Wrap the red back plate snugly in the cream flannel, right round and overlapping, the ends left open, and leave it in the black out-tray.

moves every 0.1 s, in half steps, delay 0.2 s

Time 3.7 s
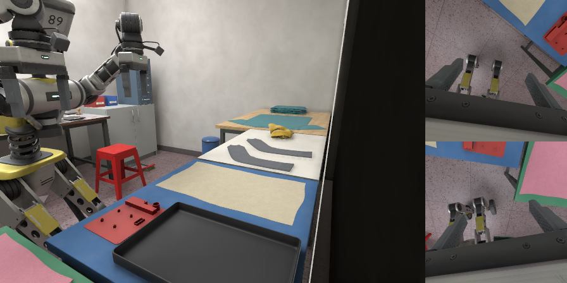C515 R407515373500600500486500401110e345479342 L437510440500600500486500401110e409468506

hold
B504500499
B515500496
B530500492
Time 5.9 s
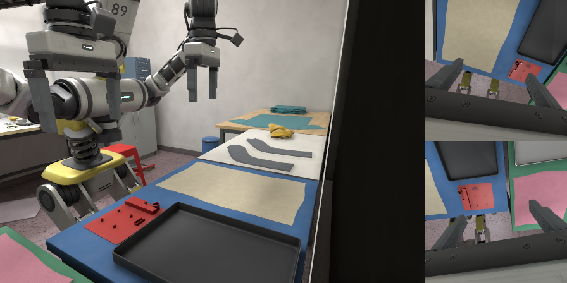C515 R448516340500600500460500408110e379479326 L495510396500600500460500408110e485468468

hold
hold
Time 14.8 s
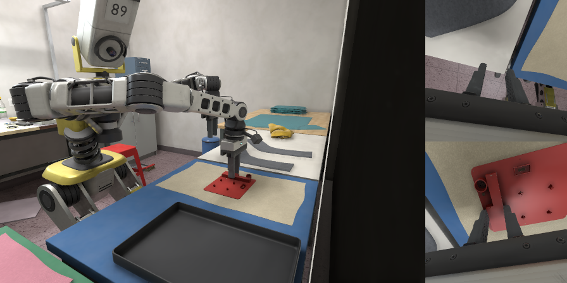C515 R518576424500600500449500414028e461505383 L500555481500600500457500410035e480499551

R500498500 L500496500
R500492500 L498498498
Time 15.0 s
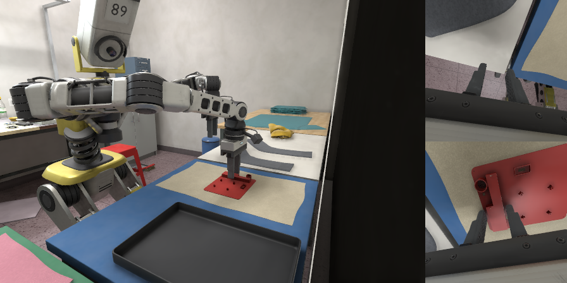C515 R518576424500600500450500413035e461505383 L500555481500600500457500410035e480499551

R496468500 L491508489
R488448499 L482518478
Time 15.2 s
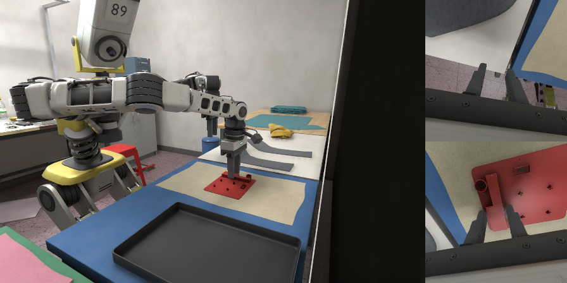C515 R518575424500600500450500413035e461505383 L500555481500600500457500410035e480499551

R455454495 L475522470500502502500
R419476490500498500500 L470522467
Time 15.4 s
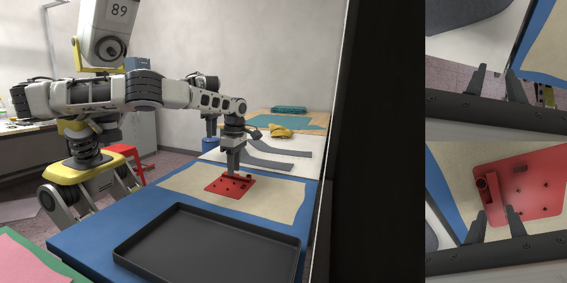C515 R517570424500600500450500413035e460502381 L498556479500600500457500410035e482498549

R398494489500496500500e470456427 L470522465
R394502489e469462437 L470520467
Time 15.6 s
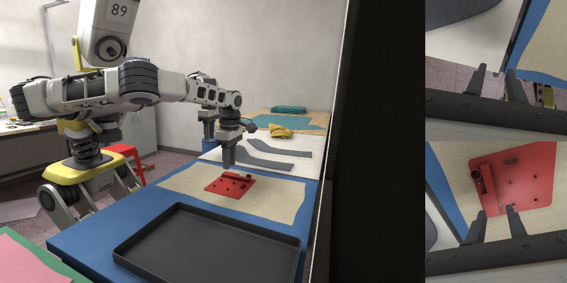C515 R509567423501600500451500413035e458497374 L495559476500600500456500410035e484497546

R394506489500498502500e470470445 L473520469e523486469
R394506487500496502500e471476451 L475520468e523486467
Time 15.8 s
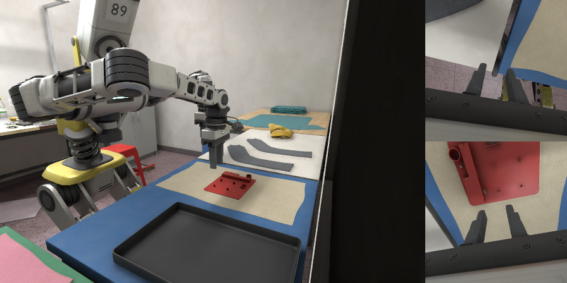C515 R501567422501600500452500412035e456494370 L493561473500600500456500410035e486497545

R394504487500496502500e471476457 L475520468
R394504489 L473520469
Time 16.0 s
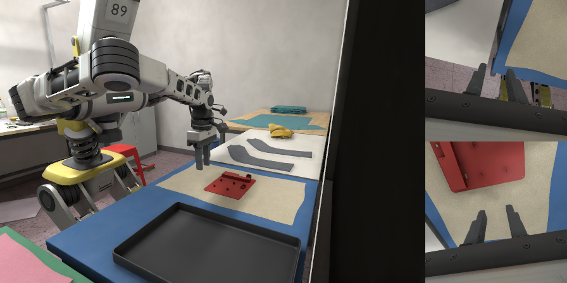C515 R490567421501600500452500412035e453491364 L490563470500600500456500410035e488496541

R394506489500498502500 L473520469
R400512488500496502500 L475524470
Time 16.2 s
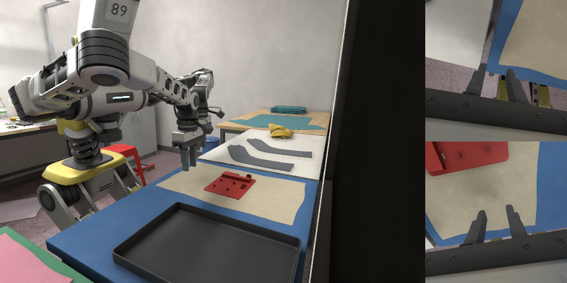C515 R476568420501600500454500411035e448487358 L486565465500600500456500410035e492494535

R423532492 L481540476
R449550495 L486558485
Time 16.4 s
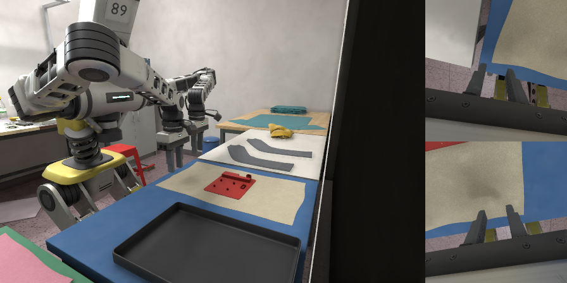C515 R467568419500600500454500411035e447486356 L484567463500600500456500410035e494494533

R476552499 L493554493
R492538499 L498538498
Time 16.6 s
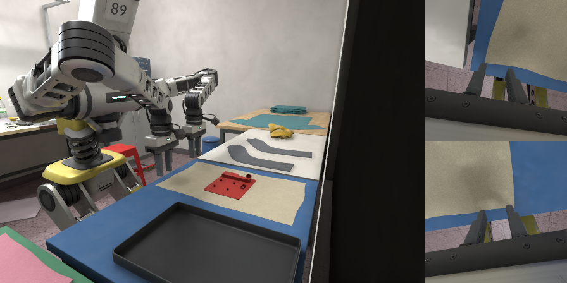C515 R460572418500600500455500411035e445486354 L482572460500600500456500410035e496495528

R500520500e504504504 L500520500
hold
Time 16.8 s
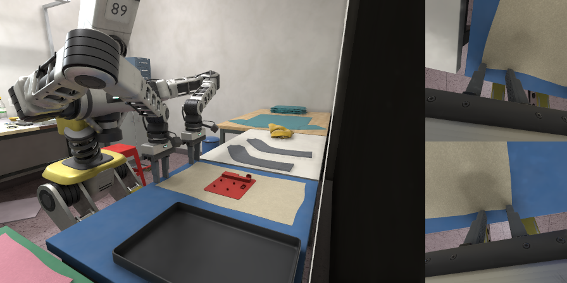C515 R458578418500600500455500411035e447490354 L482578460500600500456500410035e499498525

L500508502500500500500
R502506500500498500500
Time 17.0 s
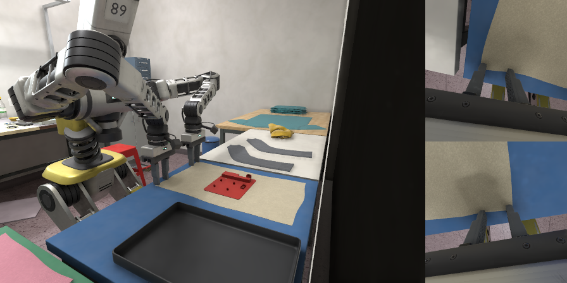C515 R458578418500600500455500411035e447490354 L482578460500600500456500410035e499499525

hold
R502508500500500500490 L500508500500500502490
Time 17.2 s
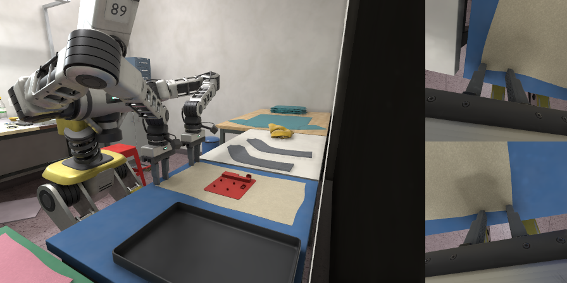C515 R458578418500600500455500411035e447489355 L482578460501600500456500410035e499499526

R502508502500500502490 L500508498500500502490
R505508508500500502490 L497508494500500502490
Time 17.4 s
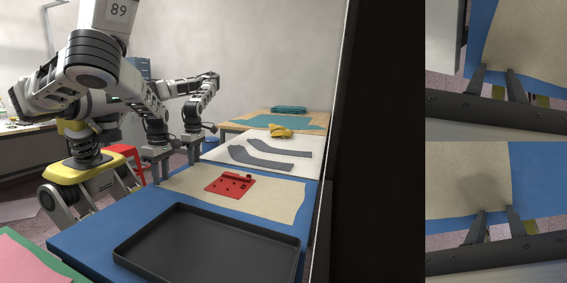C515 R458578418500600500455500411031e447489355 L482578460500600500456500410033e499499526

R509508513502500500490 L493508489500500502490
R512508517502500500490 L490508483500500502490
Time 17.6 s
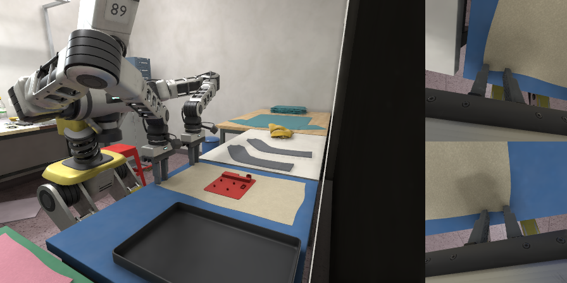C515 R458578418500600499455499411021e448490355 L482578459500600500456500410024e499499525

R512508515502498500492 L490508485498500502492
R509508513502498500495 L493508489498500502493e505496485
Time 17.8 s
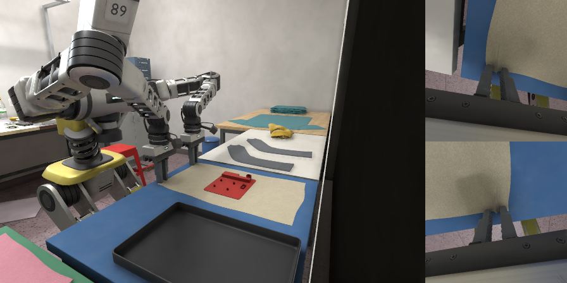C515 R459578419500600499455500411011e448490357 L481578458501600500456501410013e500499523

L495508494
hold
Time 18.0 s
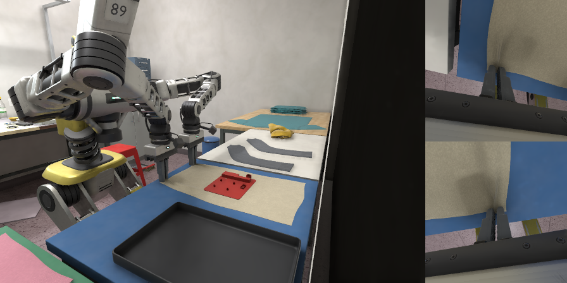C515 R459578420500600499456499410003e449490357 L480578457501600500456500410003e500498522

L496508496498502502495
hold
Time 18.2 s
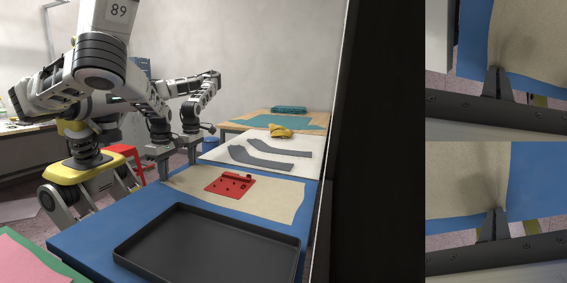C515 R460578420500600499456499410003e449490358 L480578457501600500456501410003e500497521

R506504503 L498506498
R516484496 L509486491
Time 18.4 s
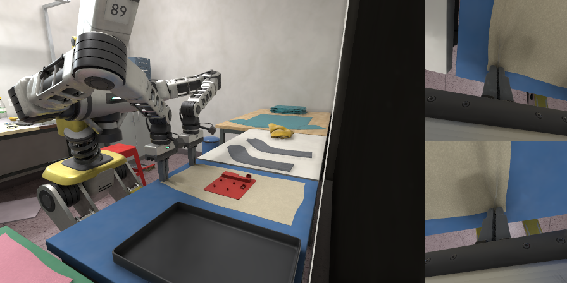C515 R460578420500600499456499410003e449490358 L480578457501600500456500410001e500497521

R529460487 L526460483500500502500
R545440473500500500495 L547440473
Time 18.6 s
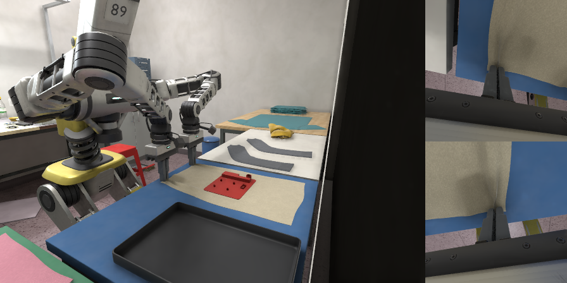C515 R460578421500600500456500410002e449490358 L480578457500600500455500411001e500497521

R559436464 L563436465
R568444457 L576444458
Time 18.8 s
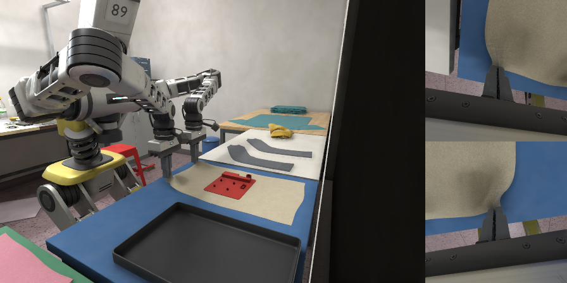C515 R465571418500600500456500410001e446487354 L485571453500600500455500410001e499494521

R575454452 L582454455
R579470447e493498489 L586468453e508486461
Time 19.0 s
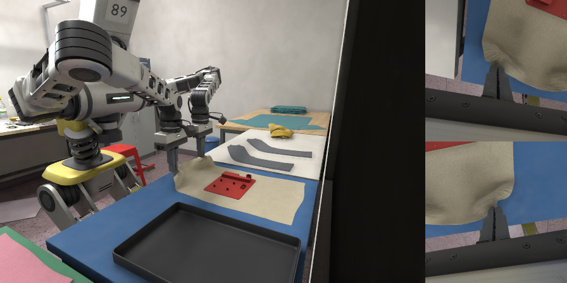C515 R472565413500600500456500410001e443486351 L493565449500600500455500410001e500492519

R583484447 L589482450e511490451
R583500447 L591500448
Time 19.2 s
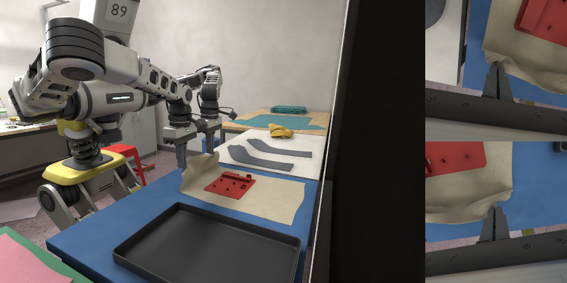C515 R479561409500600500456500410001e443486350 L500561445500600500455500411001e500492517

R583512447 L591514448
R583522447 L589524450
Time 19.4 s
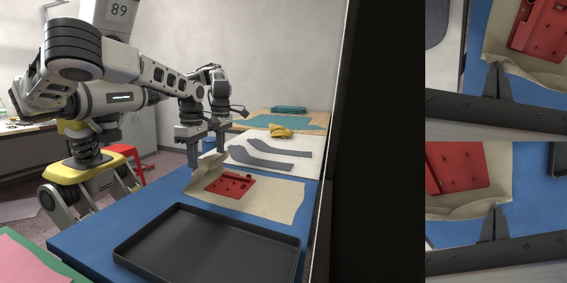C515 R488560403500600500456500410001e442486350 L510560440500600500455500411001e501490512

R581530449 L587530451
R572536454 L578534456
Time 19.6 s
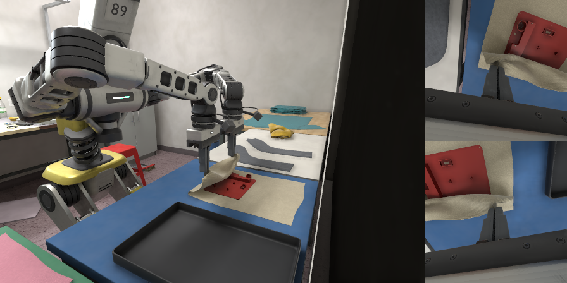C515 R496562398500600500456500410001e444489350 L519562434499600500455500411001e503492505

R560538461 L564538463
R545536471 L549540473
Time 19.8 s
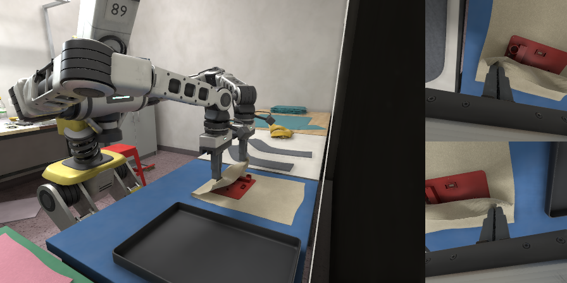C515 R505565392499600500456500410001e446493352 L528565429499600500455500411001e504496498

R534534480 L538538478
R519522490 L521524488
